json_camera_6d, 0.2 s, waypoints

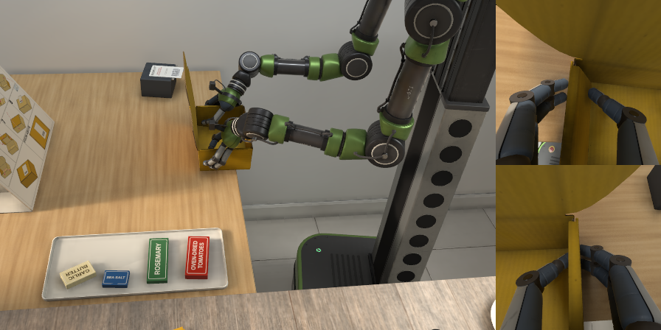R -146 -154 1844, -72 56 41, -14 -69 71, 4, tips 0 -15 143, 12 7 145, -12 6 145. L -116 -21 1667, -61 62 49, -13 -68 72, 29, tips 0 23 144, 12 -23 146, -12 -24 146. Base. Camera 1096, 5 -77 -64
{"right": {"position": [-0.146, -0.154, 1.844], "rotation": [-0.681, -0.452, -0.576, -0.138, -0.693, 0.708], "gripper": 0.004, "thumb": [0.000, -0.015, 0.143], "index": [0.012, 0.007, 0.145], "middle": [-0.012, 0.006, 0.145]}, "left": {"position": [-0.116, -0.021, 1.667], "rotation": [-0.782, -0.376, -0.497, -0.127, -0.685, 0.718], "gripper": 0.029, "thumb": [0.000, 0.023, 0.144], "index": [0.012, -0.023, 0.146], "middle": [-0.012, -0.024, 0.146]}, "base": [0.000, 0.000, 0.000]}

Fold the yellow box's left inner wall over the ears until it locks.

{"right": {"position": [-0.147, -0.148, 1.848], "rotation": [-0.641, -0.479, -0.600, -0.140, -0.695, 0.706], "gripper": 0.000, "thumb": [0.000, 0.001, 0.136], "index": [0.012, -0.005, 0.139], "middle": [-0.012, -0.006, 0.139]}, "left": {"position": [-0.119, -0.014, 1.670], "rotation": [-0.786, -0.391, -0.478, -0.130, -0.651, 0.748], "gripper": 0.033, "thumb": [0.000, 0.026, 0.145], "index": [0.012, -0.023, 0.147], "middle": [-0.012, -0.024, 0.146]}, "base": [0.000, 0.000, 0.000]}
